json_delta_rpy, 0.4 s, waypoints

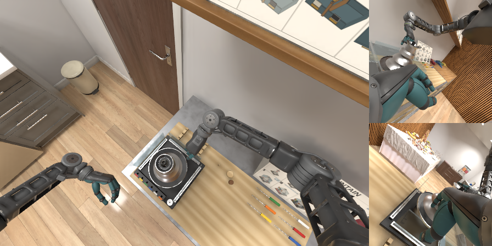R 375 -43 221, 0 13 -99, -80 59 8, 47, tips 15 5 124, 15 90 125, 6 43 74, -10 40 66. L 160 313 262, -88 -32 -34, -34 94 1, 14, tips 15 -32 124, 21 -61 125, 4 -61 125, -13 -61 122. Base. Head 0 68. Camera 217 0 984, 37 0 -93, 0 -100 0

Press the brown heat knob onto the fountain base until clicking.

{"right": {"position": {"x": -46.0, "y": -67.9, "z": -4.5}, "rotation": {"roll": 4.7, "pitch": -5.0, "yaw": -9.7}, "grip": 0.34, "thumb": {"thumb_x": -0.1, "thumb_y": 12.4, "thumb_z": -0.4}, "index": {"index_x": 0.0, "index_y": -12.1, "index_z": -0.6}, "middle": {"middle_x": 0.0, "middle_y": 0.0, "middle_z": -1.1}, "ring": {"ring_x": 0.0, "ring_y": 0.0, "ring_z": -1.1}}, "left": {"position": {"x": -0.3, "y": -0.6, "z": -0.2}, "grip": 0.15, "thumb": {"thumb_x": 0.1, "thumb_y": 0.3, "thumb_z": 0.0}, "index": {"index_x": 0.0, "index_y": 0.2, "index_z": 0.0}, "middle": {"middle_x": 0.0, "middle_y": 0.1, "middle_z": 0.0}, "ring": {"ring_x": 0.0, "ring_y": -0.1, "ring_z": 0.0}}, "base": {"forward": -0.1, "left": -0.1, "turn_left": 0.0}, "head": {"pan": -0.2, "tilt": 0.0}}
